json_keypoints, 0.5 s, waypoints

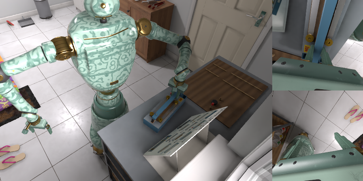R 103 -523 682, 0 0 -100, -56 -83 0, 110. L 392 320 890, 0 -1 -100, -94 -35 0, 24. Base. Camera 952 -322 1798, -58 35 -73, 49 87 3
{"right": {"points": [102.2, -522.9, 802.2, 139.0, -469.2, 682.2, 66.1, -576.9, 682.2]}, "left": {"points": [392.1, 320.8, 1010.3, 371.7, 311.8, 890.3, 413.2, 327.3, 890.3]}, "base": [0.0, 0.0, 0.000]}

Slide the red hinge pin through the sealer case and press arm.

{"right": {"points": [102.2, -523.1, 802.1, 139.0, -469.4, 682.1, 66.2, -577.1, 682.0]}, "left": {"points": [391.8, 320.6, 1020.7, 367.0, 309.9, 900.7, 417.2, 328.6, 900.6]}}
